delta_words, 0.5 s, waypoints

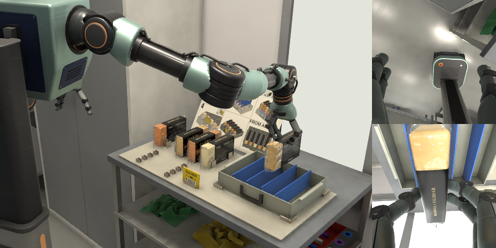R 327 627 1328, 16 97 18, -72 -1 69, 34, tips 0 -26 145, 12 25 146, -12 25 146. L -460 682 1720, -1 100 -1, 93 0 -36, 126, tips 0 75 145, 12 -74 147, -12 -74 147. Base. Camera 843, 0 40 92, 100 -1 0

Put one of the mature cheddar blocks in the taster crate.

R right 58 down 29 near 63 tipaway 0 close 15t500526489i500480493m500480493 L right 0 tipaway 0 B500500500
